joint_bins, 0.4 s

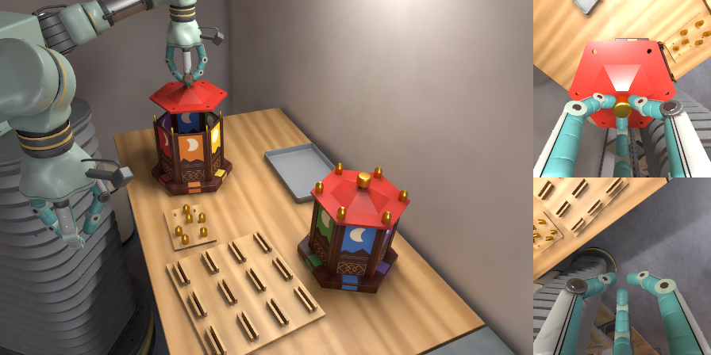R joints 117 50 -101 98 -113 122 -61, 480 -297 280, 0 0 -100, -40 -92 0, 17, tips 0 -17 146, 14 8 147, -14 9 146. L joints 113 56 -88 119 -114 128 -43, 394 269 278, 0 1 -100, 46 -89 -1, 20, tips 0 18 145, 15 -9 145, -16 -9 145. Torso joints 352. Base. Camera 849 -642 713, -20 78 -60, 96 28 4

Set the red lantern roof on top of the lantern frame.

128 128 128 128 128 128 128 30 128 128 128 128 128 128 128 128 128 124 129 128 131 127 125 131 30 128 128 128 128 128 128 128 128 128 128 128 128 128
